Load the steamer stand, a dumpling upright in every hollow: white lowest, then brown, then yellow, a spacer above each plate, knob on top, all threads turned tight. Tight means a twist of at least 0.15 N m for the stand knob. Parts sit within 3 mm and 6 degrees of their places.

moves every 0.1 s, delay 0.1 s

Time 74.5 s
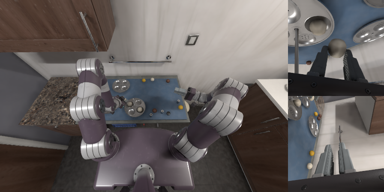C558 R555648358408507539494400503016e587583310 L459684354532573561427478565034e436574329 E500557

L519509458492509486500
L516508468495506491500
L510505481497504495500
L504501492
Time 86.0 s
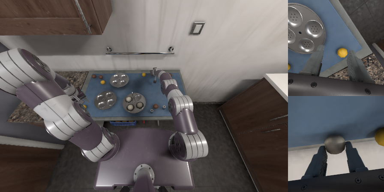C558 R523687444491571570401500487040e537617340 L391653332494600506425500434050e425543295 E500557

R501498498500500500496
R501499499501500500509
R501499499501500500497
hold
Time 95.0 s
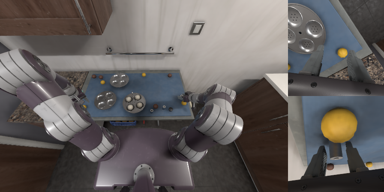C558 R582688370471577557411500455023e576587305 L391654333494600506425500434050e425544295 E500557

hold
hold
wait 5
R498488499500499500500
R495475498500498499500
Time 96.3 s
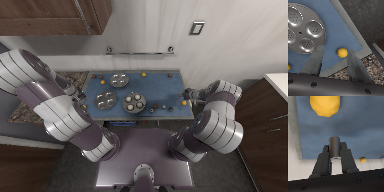C558 R574673368469579554415502448023e568572300 L391654333494600506425500434050e425544295 E500557

R447472490497485499500
R446473490497483499500e478474494 Le500501500
R445473489498482499500e479475497 Le500501500
R445473489498481500500e480476497 Le500501500
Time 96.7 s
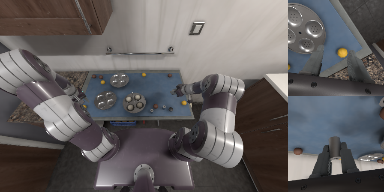C558 R551661364461582542429502430023e557560297 L391654333494600506425500434050e425544295 E500557

R445473489498481501500e482479498 Le500501500
R445473488499481502500e482480499 Le500501500
R445473488499481502500
R445473489499481503500
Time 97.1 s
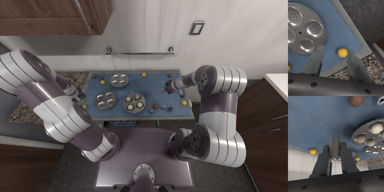C558 R526650360451582528451501413023e549552295 L391654333494600506425500434050e425544295 E500557

R445473489500481503500
R445474489501482504500e484490500 Le500501500
R444478488501484505500
R443483489501486505500
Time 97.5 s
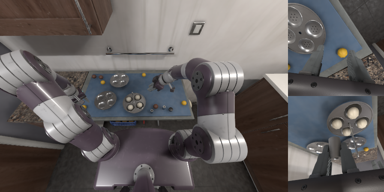C558 R502639356443581514475499403023e542548295 L391654333494600506425500434050e425544295 E500557

R446488490501488504500
R452493490501490504500
R462497492501493503500
R472498494501496502500
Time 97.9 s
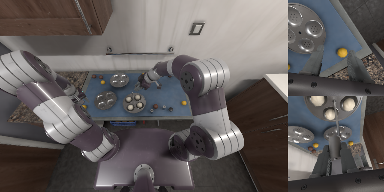C558 R480635351437578505492500400023e535549296 L391654333494600506425500434050e425544295 E500557

R486499496501498502500
R497499498
hold
R501499499
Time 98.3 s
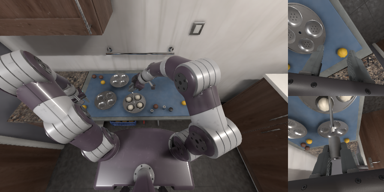C558 R474635351436577504495501400023e533550297 L391654333494600506425500434050e425544295 E500557

hold
R503503499
R506507499
R505507498
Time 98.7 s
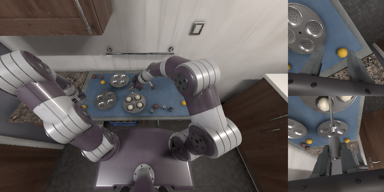C558 R475637351436577504495501400023e533551297 L391654333494600506425500434050e425544295 E500557

R503505498
R501504499
R501504499
R501504499
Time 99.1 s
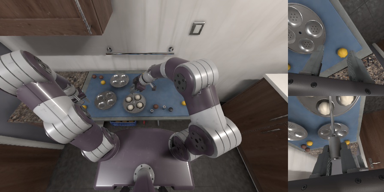C558 R475639351436577504495501400023e533552298 L391654333494600506425500434050e425544295 E500557

R501503499
hold
hold
hold
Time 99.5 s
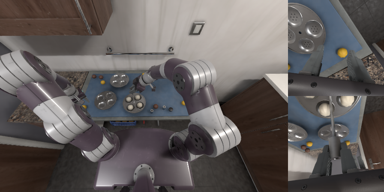C558 R475641351436577504495501400023e533552299 L391654333494600506425500434050e425544295 E500557

hold
hold
R502499498
hold
R502499499
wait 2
R501507499
R501516499
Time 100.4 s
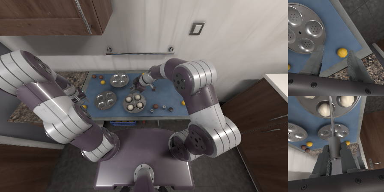C558 R476641351436577504495501400023e533553299 L391654333494600506425500434050e425544295 E500557

R501523499500500500500
R501529499
R501535499
R502538499
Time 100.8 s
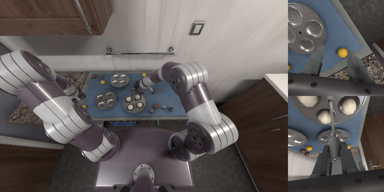C558 R475653351436577503495500400023e531560305 L391654333494600506425500434050e425544295 E500557

R502538499
R501537499
R501532499
R502526499
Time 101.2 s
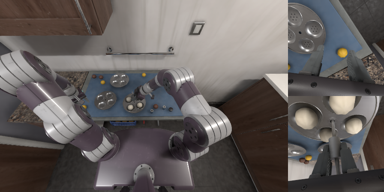C558 R476670350436577503495500400023e528571311 L391654333494600506425500434050e425544295 E500557

R502518499
R501512499
R501506499
R501501499500500500510
